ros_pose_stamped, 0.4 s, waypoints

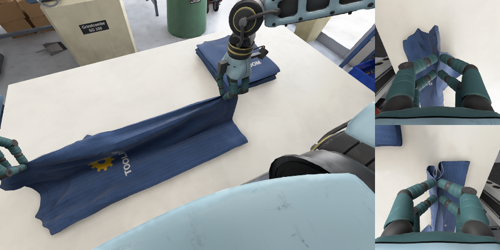R 384 -288 157, -6 0 -100, -100 0 6, 1, tips 19 -10 129, 19 7 129, -19 9 129, -19 -8 129. L 388 309 157, -6 0 -100, 100 0 -6, 1, tips 19 11 129, 19 -6 128, -19 -8 129, -19 8 129. Base. Camera 116 -27 543, 47 -21 -86, -40 -92 0
right_pose: {position: {x: 0.3841, y: -0.2882, z: 0.1572}, orientation: {x: 0.707, y: -0.706, z: -0.021, w: 0.023}}
right_gripper: {position: 0.0014}
right_thumb: {thumb_x: 0.0188, thumb_y: -0.0105, thumb_z: 0.1288}
right_index: {index_x: 0.0186, index_y: 0.0071, index_z: 0.1285}
right_middle: {middle_x: -0.0186, middle_y: 0.0095, middle_z: 0.1292}
right_ring: {ring_x: -0.0186, ring_y: -0.0082, ring_z: 0.1292}
left_pose: {position: {x: 0.3881, y: 0.3086, z: 0.1567}, orientation: {x: -0.706, y: -0.707, z: 0.023, w: 0.021}}
left_gripper: {position: 0.0009}
left_thumb: {thumb_x: 0.0186, thumb_y: 0.0113, thumb_z: 0.1289}
left_index: {index_x: 0.0186, index_y: -0.0057, index_z: 0.1276}
left_middle: {middle_x: -0.0186, middle_y: -0.0081, middle_z: 0.1287}
left_ring: {ring_x: -0.0186, ring_y: 0.0079, ring_z: 0.1286}
base: {forward: 0.0000, left: 0.0000, turn_left: 0.000}

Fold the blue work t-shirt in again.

right_pose: {position: {x: 0.3434, y: -0.2879, z: 0.1937}, orientation: {x: 0.707, y: -0.706, z: -0.027, w: 0.030}}
right_gripper: {position: 0.0000}
right_thumb: {thumb_x: 0.0181, thumb_y: 0.0124, thumb_z: 0.1150}
right_index: {index_x: 0.0186, index_y: -0.0257, index_z: 0.1045}
right_middle: {middle_x: -0.0186, middle_y: -0.0255, middle_z: 0.1040}
right_ring: {ring_x: -0.0186, ring_y: 0.0266, ring_z: 0.1032}
left_pose: {position: {x: 0.3474, y: 0.3085, z: 0.1933}, orientation: {x: -0.709, y: -0.704, z: 0.030, w: 0.028}}
left_gripper: {position: 0.0000}
left_thumb: {thumb_x: 0.0186, thumb_y: -0.0125, thumb_z: 0.1150}
left_index: {index_x: 0.0186, index_y: 0.0251, index_z: 0.1046}
left_middle: {middle_x: -0.0186, middle_y: 0.0250, middle_z: 0.1037}
left_ring: {ring_x: -0.0186, ring_y: -0.0259, ring_z: 0.1037}
base: {forward: -0.0001, left: -0.0003, turn_left: 0.000}
